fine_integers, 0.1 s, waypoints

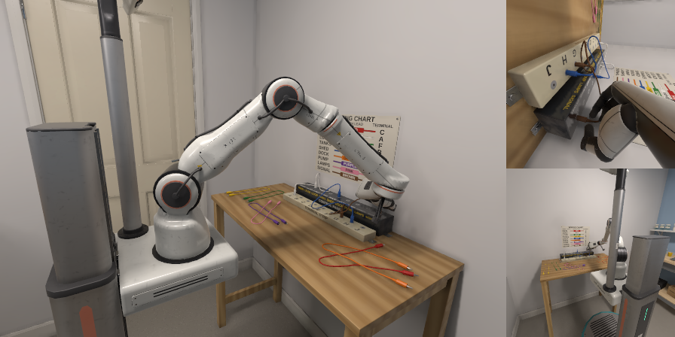R 823 -110 103, 84 -1 -55, 2 100 1, 5, tips 24 48 155, 25 86 157, 9 62 102, -14 58 91, -30 55 85. Base. Camera -81 -642 472, 48 84 -24, 87 -49 1
82294,-10992,10338,275,21479,35,542,2429,4753,15496,2493,8647,15716,911,6204,10158,-1420,5816,9119,-3049,5541,8458,0,0,0

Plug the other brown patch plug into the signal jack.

81587,-10966,10526,280,21454,59,525,2417,4779,15494,2493,8548,15617,913,6196,10499,-1426,5813,9213,-2963,5558,8466,-4,5,1
